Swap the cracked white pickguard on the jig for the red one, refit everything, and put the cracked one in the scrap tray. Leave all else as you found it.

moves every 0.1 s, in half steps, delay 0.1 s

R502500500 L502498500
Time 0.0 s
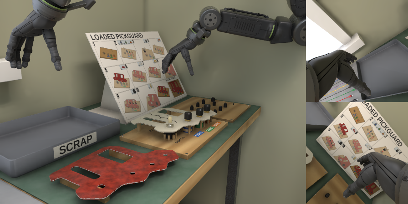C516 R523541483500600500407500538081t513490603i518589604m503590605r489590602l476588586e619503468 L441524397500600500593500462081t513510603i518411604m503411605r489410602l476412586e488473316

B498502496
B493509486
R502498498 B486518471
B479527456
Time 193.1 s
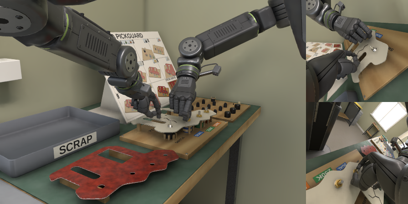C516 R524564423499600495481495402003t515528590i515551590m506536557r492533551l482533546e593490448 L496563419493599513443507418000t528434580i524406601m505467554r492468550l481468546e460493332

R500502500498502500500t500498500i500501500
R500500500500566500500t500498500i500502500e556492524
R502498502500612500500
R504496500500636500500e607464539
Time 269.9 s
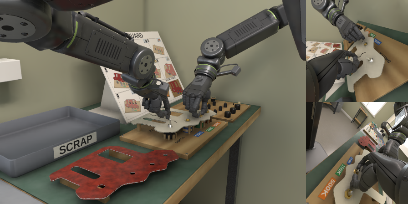C516 R534565432497600497436496423008t515525590i515553591m506537558r492533553l482533547e610486453 L503563418491599511449505414000t527434580i524408602m505467554r492468550l481468546e460494332

R500498500496556504500t500505498i500497499m500500502r500501501l500500501
R500496498498482502500t501509497i501494497m500500497r500500498l500500498
R498496496498422500500t501509496i501492496m500500497l501500498e489562493 Li500522504
R498498498500380500500m500500497r500500498l501500498
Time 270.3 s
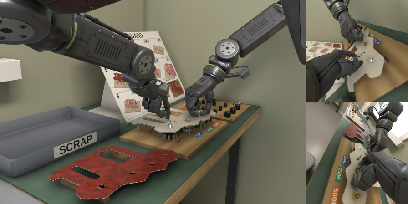C516 R534564433495600497418494442004t514527590i515550590m506537559r492534554l482533548e614479454 L503563418491599511449505414000t527434580i524408602m505467554r492468550l481468546e460495332

R498500498498360502500t501509496m500500497r500500498l501501498e415558481
R498500496496354502500t501509496i501493497r500500498l500500498
R498500496496360500500t501507497i501494498l500500499e375520469
R498500496496396500500t500502499i500498499m500500501r500500501l500500501
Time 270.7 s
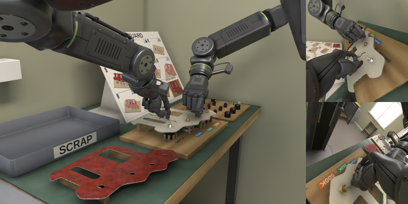C516 R534564432498600495467495406003t515528590i515551590m506537556r492533551l483534546e605488451 L503563418491599511449505414000t527434580i524408602m505467554r492468550l481468546e460494332

R500502498498446498500t500499500i500501500m500500502l500500501
R500502498500516500500t500499500e508492505
R500500500502576500500t500498500i500503500 Li500522503
R500498500502618500500e602478527
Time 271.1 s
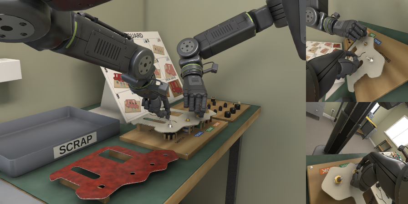C516 R534565432500600494501494400005t515526590i515551590m506537558r492533552l482533547e594489449 L503563418491599511449506414000t527434580i524408602m505467554r492468550l481468546e461494332

R502496500500640500500
R504498502500648502500e603454519 Li499523504
R502498502498642504500i500499501m500500504r499500503l500500503 Li499523504
R502498502498606504500t500501500i499501501 Li499523504
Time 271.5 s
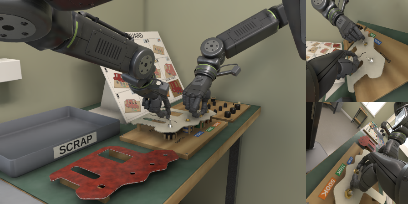C516 R534565432497600497436496423007t515525590i515553590m506537558r492533552l482533547e609485453 L503563418491599511449505414000t527434580i524408602m505467554r492468550l481468546e460494332

R500498500496554504500t500505499i500498500m500500502r500501501l500500502e514466503
R498496496498482502500t501508497i501494498m500500498r500501498l500500498
R496496496498422500500t501509496i502492496l501500498e483554494
R496498496500382500500i501494497m500500497r500500498l501500498
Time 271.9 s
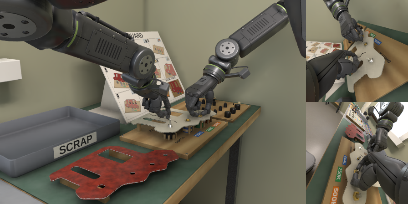C516 R534564433495600497419495442003t515528590i515551590m506537560r492534553l482533548e614479454 L503563418491599511449505414000t527434580i524408602m505467554r492468550l481468546e461494333

R496498498498362502500t501509496i501494497m500500497r500500498l501500498e415556483 Li500524505
R498500496496354502500r500500498
R498500496496358500500t501507497i501495498e375524469 Li500523505
R498500496496394500500t500502499i500498499m500500501r500500501l500500501 Li500522505
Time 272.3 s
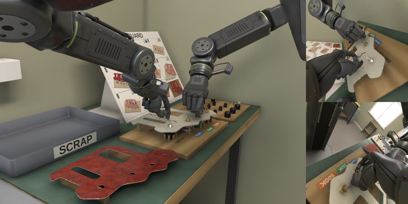C516 R534564432498600495475494403003t515528590i516551590m506537557r492534551l483533546e605488452 L503563418491599511449505414000t527434580i524408602m505467554r492468550l481468546e460494332

R498500496498446498500t500499500i500501500
R500500498500518500500t500498500
R500500500502578500500i500502500e568492519 Li499521504
R502498500502618500500
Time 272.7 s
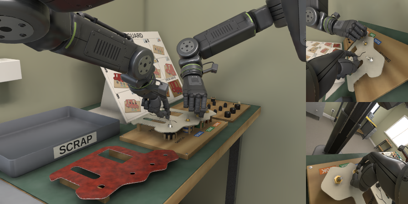C516 R534565432500600494501494400006t515526590i516552590m506537558r492534552l482533547e594489449 L503563418491599511449505414000t527434580i525407602m505467554r492468550l481468546e460494332

R502496500500638500500e614470524
R502498502500646502500 Li500522504
R502500502498642502500i499499502m500500505r500500503l500500503e565428515
R502498502498606504500t500502500i499501501
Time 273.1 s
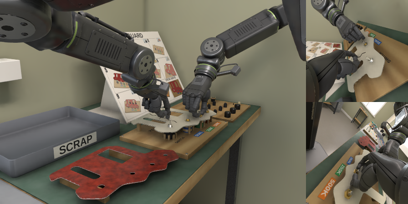C516 R534565432497600497436496423006t515526590i515553590m506537558r492534552l482533547e610486453 L503563418491599511449505414000t527434580i524408602m505467554r492468550l481468546e460494332

R500496500498556504500t500506498i500497499m500500502r500500501l500500501
R500496498498482502500t501509497i502493497m500500497r500500498l500500498
R498496496498422500500t501509496i501492496m500500497e489562493
R498500496498380500500t501510496i501494498m500500497r500500498l501500498
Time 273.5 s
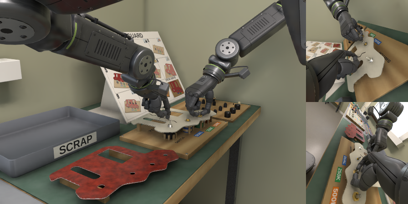C516 R534564432495600497418495443003t515527590i516550590m506537560r492534553l482533548e614479454 L503563418491599511449505414000t527434580i524408602m505467554r492468550l481468546e460495332

R498500498498360502500m500500497r500500498l501501498e415558481
R498502496496354502500i501493497r500500498
R498502496496358500500t501507497i501495498l500500499e373520469
R500502496496394500500t500502499i500498499m500500501r500500501l500499500
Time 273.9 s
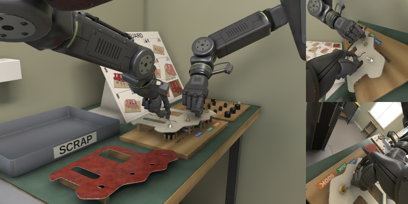C516 R534564432499600495475495403003t515528590i515551591m506537557r492534551l483534546e605488452 L503563418491599511449505414000t527434580i524408602m505467554r492468550l481468546e460494332

Rt500499500i500501500l500499501
R500502498t500499500
Rt500498500i500503500m500500501 Li499521503
Rt500497500i500503500
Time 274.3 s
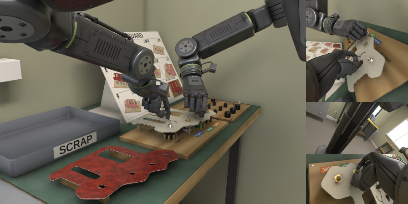C516 R534564432501600493511493401005t515526590i515551590m506537558r492534552l482533547e593489448 L503563418491599511449505414000t527434580i524408602m505467554r492468550l481468546e460494332

Rt500496500i500503500
Li499522504
Ri500502501m500500502r500500501l500500501
R500500500500508500500t500501500i499501501m499500504r500500503l500500503
